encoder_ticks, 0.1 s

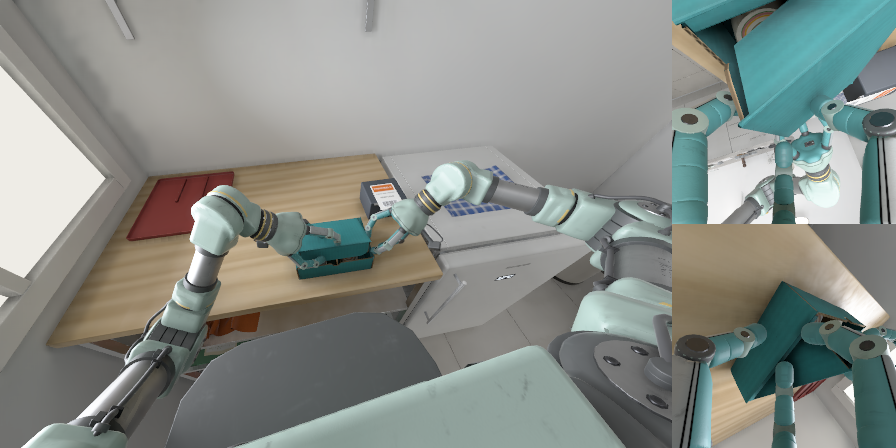R joints 62 68 -71 114 -91 69 110, 420 -218 921, 4 65 -76, 4 76 65, 38, tips 0 -26 147, 23 13 147, -24 14 147. L joints 39 8 -33 118 104 -120 -60, 416 -80 966, 4 -73 -68, 99 12 -8, 52, tips 0 34 147, 32 -16 147, -28 -16 147. Torso joints 365. Base. Head -15 48. Camera 100 -22 1398, 64 -17 -75, -26 -97 0
2756,2818,1237,3345,1009,2837,3294,38,0,-26,147,23,13,147,-24,14,147,2497,2135,1669,3393,3232,688,1366,52,0,34,147,32,-16,147,-28,-16,147,365,0,0,2048,1878,2594

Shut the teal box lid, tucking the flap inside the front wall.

2755,2816,1235,3342,1006,2839,3295,37,0,-26,147,23,13,147,-25,11,148,2469,2124,1669,3407,3212,673,1288,37,0,32,147,27,-14,146,-24,-14,146,366,0,0,2048,1878,2594
